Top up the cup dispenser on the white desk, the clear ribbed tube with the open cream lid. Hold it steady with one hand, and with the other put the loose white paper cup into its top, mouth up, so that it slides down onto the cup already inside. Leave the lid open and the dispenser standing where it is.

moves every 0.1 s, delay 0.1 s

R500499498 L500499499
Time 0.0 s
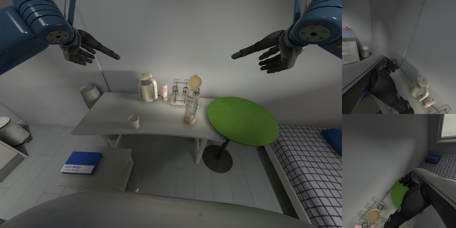C546 R583553380462564567592520532136t521485675i530648677m506649678r482650673l460647646e667551278 L421554396538567564589493455136t521516675i530351677m506351678r482350673l460353646e334555294

Li499500500m500502500
Li497500500m500528498r500515502l500503502
Li494500500m500562479r501559491l502531509
Li493500499m502577446r502584458l509576494
Lm503555439r503571424l511586454
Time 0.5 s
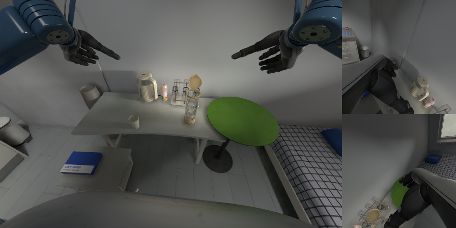C546 R583553380462564567592521532136t521485675i530648677m506649678r482650673l460647646e667551278 L421554396538567564589493455119t521516675i525352677m505399666r483392670l461373654e334555294

Lm502523457r501533434l506554433
Lr501507470l502515452
Lm501502491l500498479
Li500499500m501501493r501499496l501499494
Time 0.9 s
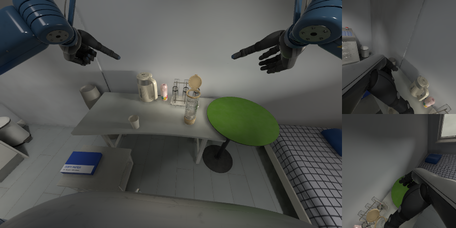C546 R583553380462564567592521532136t521485675i530648677m506649678r482650673l460647646e667551278 L421554396538567564589493455097t521516675i522357678m508438612r485444598l469445591e334555294

R498509503501498500500t500503501i500497501m500496500r500496500l500497501 L500509498t500497501i500502500l501500495
R495525508502495499500t500504501i500495501m500493500r500495500l500497502 L500526498501501500500t500493501i500506500
R492539513503492499500t500505501m500495500r500495500l500496502 L500541499502502500500t500490501i500509500l500500499
R491546515504490499500t500504501i500495500m500495500r500495500l500496503 L498549498502502500500t499489501i499509500
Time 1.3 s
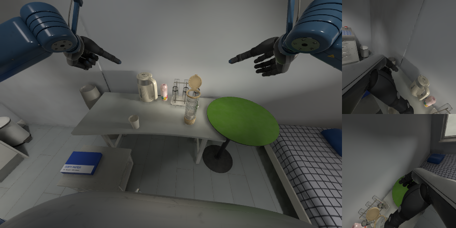C546 R581560383460564566591519537135t521488676i530644678m506644678r482645673l460644647e667554277 L421561396538567564588494454089t522510676i522362678m509439605r486443594l470445585e333557292

R491550515504489500500t500504500m500499500r500495500 L498552497502502500500t499490500i499510500
R491551515504489500500t500509502i500496501m500498500 L497554496502502500500t500490500i500505500
R492550515504490499500t500501500i500499500m500498500r500499500 L498554495502503500500t500491500i500504500e492509481
R492551516505490499500t500501500i500499500m500499500 L496553495502502500500t500496500i500502500
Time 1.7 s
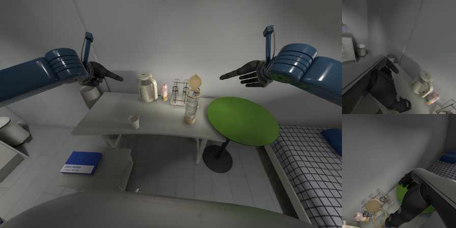C546 R576581390450561562584516552124t521495678i530640679m506641678r482640673l460639650e669564272 L420583396540565565587495451070t521497677i521372678m509439605r486443594l470445585e330563284

R492551515505490500500t500508501i500495500m500497500 L496553495502502500500t500499500
R492552515504490500500t500499499i500500499m500499500e500520495 L497554495502502500500t500495500i500507500m500500498r500500498l501500498
R493551516504490499500t500502500i500499500m500498500 L497554495502502500500t500499500i500501500m500499500r500499500l501500500
R492551516504490499500t500495499i500503500m500501500 L496553496502502500500t500497500i500503500
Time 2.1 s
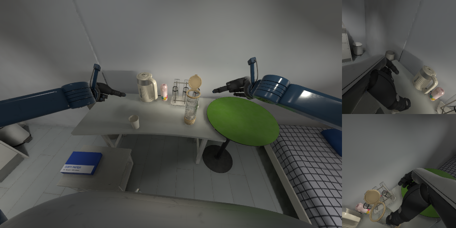C546 R572603397442559556575512565119t521497677i530637678m506639678r482640673l460639650e670573269 L419606395542563565585497448063t521492677i521377678m509439604r486443593l470445584e327567277

R492551516504490499500m500501500r500499500 L497554496502502500500t500501500i500497500m500500501r500500501l500500501
R491551516504490499500i500501500m500501500 L497554496502502500500t500501500
R491551517505490499500e491523509 L498553497502502500500e503514503
R489551517505490500500m500499500 L498553498502502500500i500499500e505516506
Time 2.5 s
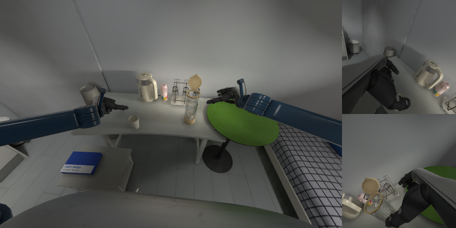C546 R568624404434557549564507577124t521494677i530639678m506640678r482640673l460639650e668582270 L418628394544562565583499445065t521492677i521375678m509438605r486443594l470445585e327572274

R489549517504490500500 L500553500502502500500e506519508
R487548517504491499500e483533513 L501554501501502500500e508521510
R486545517504492499500e479542511 L503549504501501500500e510523514
R484541515503495499500e476546510 L504544507501501501500e512524516
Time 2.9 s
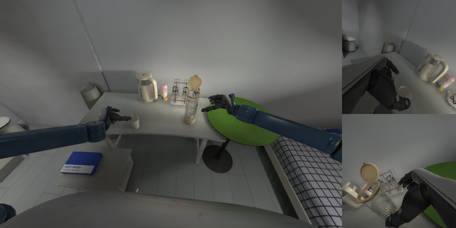C546 R562645411428555541551502586123t521494677i530639678m506639678r482640673l460639650e663591275 L418651395546560565581500442065t521493677i521374678m509438605r486443594l470445585e329579276

R484531514502498500500e477540509 L507534509
R484523511501500500500e478535508 L508525510
R489513507e483525506 L507514507
R495504502e490514503 L504505503
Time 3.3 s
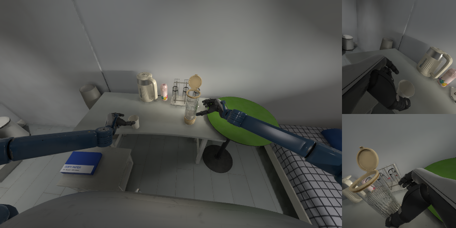C546 R555658416426555539546501589123t521494677i530639678m506639678r482640673l460639650e655606278 L421664399547560565581501441065t521493677i521374678m509438605r486443594l470445585e333587281

hold
hold
R500499499
hold
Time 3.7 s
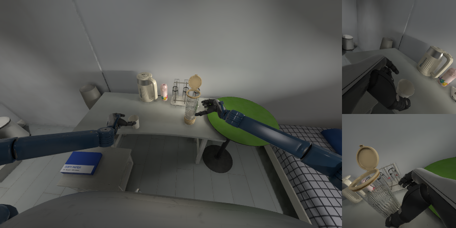C546 R555658417426555540547500588123t521494677i530639678m506639678r482640673l460639650e653610278 L421665399546560565581501441065t521493677i521374678m509438605r486443594l470445585e334589283

hold
L500497499
L500497499
hold
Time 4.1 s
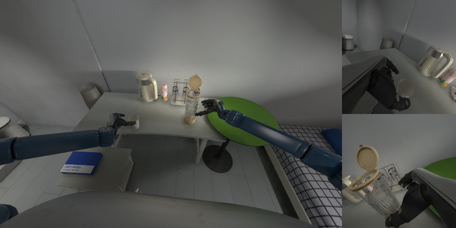C546 R555658417426555540548500588123t521494677i530639678m506639678r482640673l460639650e653610278 L421665399546560565581501441065t521493677i521374678m509438605r486443594l470445585e334589283

hold
R493505501t500501500i500499500m500498500r500498500l500498501e491511504 L503503503t500499500i500501500
R485510504t500504500i500496500m500495500r500495500l500496502e483522506 L506508508t500501500i500499500
R478515507i500496500m500495500r500495500e475530507 L508511511t500496500i500504500m500500499r500500499l500500499
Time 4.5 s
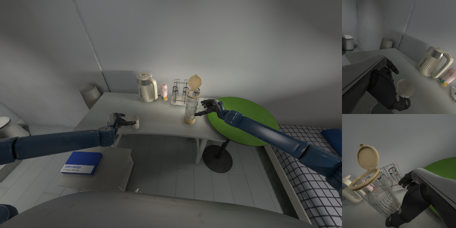C546 R553660418426555540547500588122t521495677i530638678m506638678r482639673l461638651e652611278 L422666401546560565581501441065t521493677i521375678m509438605r486443594l470445585e334589284

R477516510t500503500i500496500m500495500r500495500e471532507 L508511512t500499500i500501500m499500500r499500500l501500500e511516510
R479516509t500500499i500501500m500499500e471531506 L508509510t500496500i500504500r500499500e510518507
R481513508t500503500i500499500m500499500r500499500e473528505 L507508508t500496500i500504500r500500499l501500500e509518506
R485509506t500499500e477522505 L506505506t500500499i500501500m500500501r501500500e508515505
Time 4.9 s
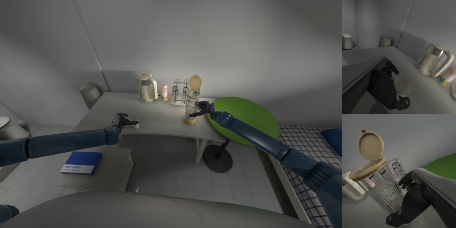C546 R544666421426555539547500588114t522499677i530635678m506633678r482633673l460635652e642623280 L425671406547560565581501441061t521490677i521377678m508438605r486443594l470445585e338595287

R489507504t500501500i500501500e481517504 L505504505t500499500i500502500m501500500e507512504
R495504502t500507500i500498500m500498500e488510502 Li500499500r500500501
R499501500t500501500i500499500m500499500e494505502
Rt500502500i500499500m500499500e497501502 L500499499
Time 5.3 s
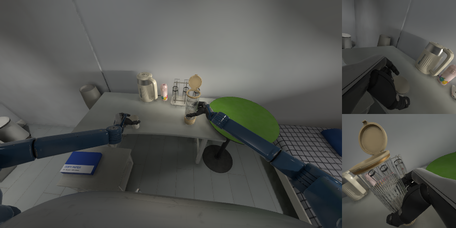C546 R540669423426555539547500588109t522503677i530634678m506632678r482633673l460635652e635630281 L427673408546560565581501441058t521489677i521379678m509438605r486443594l470445584e340599288

Rt500497500i500499500m500501500
hold
hold
L501499498
R501498499
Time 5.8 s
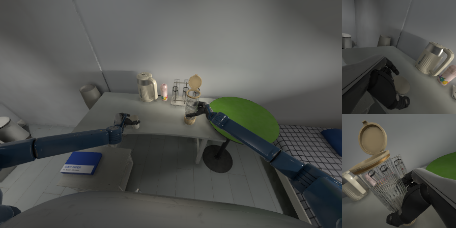C546 R540669423426555540547500588110t521501677i530632678m506632678r482633673l460635652e635630281 L427673408546560565581501442058t521488677i521379678m509438605r486443594l470445584e340599288

hold
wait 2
L500498499t500499500i500501500
Lt500495500i500505500e501506498
Lt500492500i500508500
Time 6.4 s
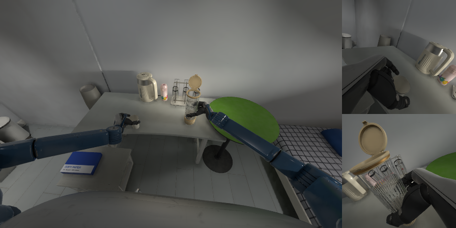C546 R540669424426555540547500588110t521501677i530632678m506632678r482633673l460635652e635630281 L427673408546560565581501442058t521488677i521379678m509438605r486443594l470445584e340599288

Lt500499500i500501500
L500498500501500500500t500497500i500503500m500500498r500500497l500500498
Lt500497500i500503500m500500496r500500496l500500497
Lm500500495r500500496l500500496
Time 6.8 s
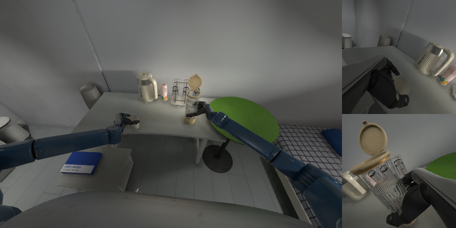C546 R540669424426555540548500588110t521501677i530632678m506632678r482633673l460635652e635630281 L427673408546560566581501442052t521484677i521383678m509438605r486443593l470445584e340600287

Lt500496500i500503500m500500495r500499496l500499497
L501498498i500504500m500500496l500499497
Lr499499497
Lt500496500r499499498
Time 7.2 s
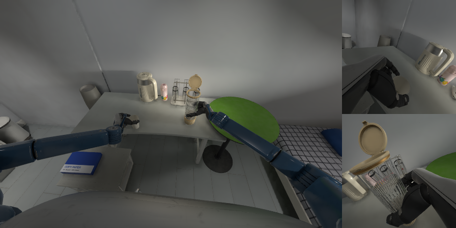C546 R540669424426555540548500588110t521501677i530632678m506632678r482633673l460635652e635630281 L427673408546559566581501441049t521482677i521385678m509438599r486442588l470444580e340600287

hold
Li501504500
hold
Rt500501500i500499500m500498500r500498500l500499501 L501497499
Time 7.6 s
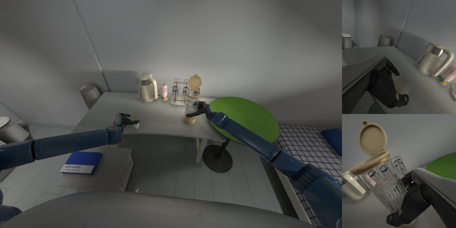C546 R540669424426555540547500588110t521501677i530632678m506632678r482633673l460635652e635630281 L427672408546559566581501442048t521481677i521386678m509438598r486442586l469443578e340600287

Rt500504500i500496500m500495500r500495500l500496502 L502489499
Rt500508500i500492500m500491500r500491500l500493503 L503478500
Rt500510500i500490500m500490500r500490500l500491502 L508468501
R501498498t500511500i500489500m500490500r500495500l501490501 L513461502500501500500t501495499m500500499
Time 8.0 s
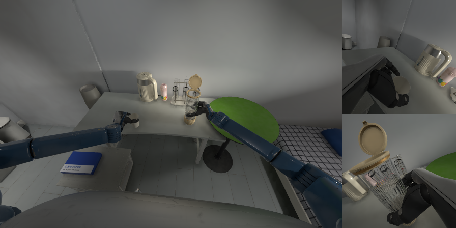C546 R540669423426555540547500588099t522506677i530626678m506626678r482626673l460629654e635630281 L427667408546560566581501442047t521481677i522387678m509438598r486442586l469443578e339599287

Rt500498500i500496500m500495500r500495500l500497500 L521456502500503500500e502489511
Ri500496500m500496500r500496500 L528454503500503500500e505490516
Rt500505500i500499500m500499500r500494500l499499499 L534453505500503500500e510495521
Rt500513500i500496500m500499500r500498500l500498500 L538455505500504500500e513497524
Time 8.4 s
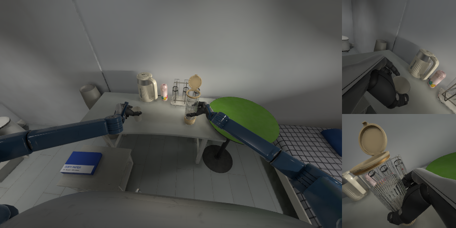C546 R540669423426555540547500588091t521507677i530619678m506618678r482619673l461623655e635630281 L436649409548560564580501439046t522480676i522387678m509438597r486442586l469443578e340595290

Rt500518500i500494500m500498500r500497500l500496500 L540457505501504500500
Rt500515500m500496500 L541459505501503500500
Rt500515499i500491499m500494499r500497500l500497500 L543461506500503500500
Rm500493499 L545462506500504500500e527500534
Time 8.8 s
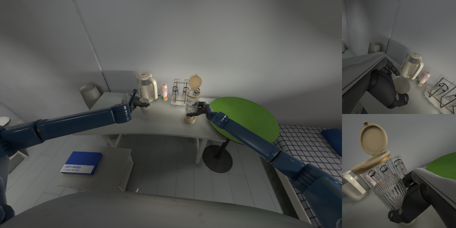C546 R540669423426555540547500588086t521512677i530619678m506619678r482616673l461618655e635630281 L453632411551559562577501436046t522479676i522387678m509438597r486442586l469443578e346594300

L546464506500504500500t500497500i500505499e528498535
Ri500492500m500494499 L546465505500503500500e531499535
L547467506500503500500e534499535
L548468506501503500500e536498534
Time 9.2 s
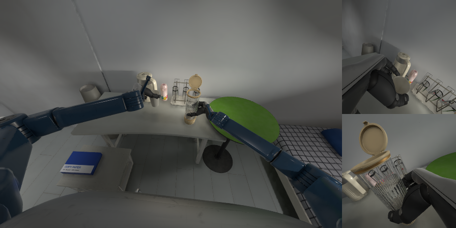C546 R540669423426555540548500588086t521511677i530618678m506619678r482615673l461617655e635630281 L472617414554560559574501432045t522480676i522388678m509438597r486442586l469443578e357594314

R500499499 L549470506501503500500e538498533
L550471506501503500500e540497532
L550472506500503500500e542495531
L551474506500503500500e543495529
